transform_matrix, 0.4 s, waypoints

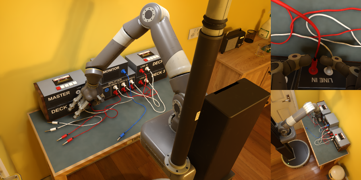R 588 197 55, 18 7 -98, -9 100 5, 18, tips 0 -22 158, 30 115 165, 0 20 160, -30 115 165. Camera -363 570 996, 63 -45 -63, -55 -83 4
matrix: -0.981 -0.086 0.177 0.588 -0.075 0.995 0.065 0.197 -0.181 0.051 -0.982 0.055; gripper: 0.018; thumb: 0.000 -0.022 0.158; index: 0.030 0.115 0.165; middle: 0.000 0.020 0.160; ring: -0.030 0.115 0.165

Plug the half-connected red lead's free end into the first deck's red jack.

matrix: -0.981 -0.086 0.176 0.583 -0.075 0.995 0.065 0.197 -0.181 0.050 -0.982 0.055; gripper: 0.019; thumb: 0.000 -0.023 0.158; index: 0.030 0.125 0.157; ring: -0.030 0.125 0.157
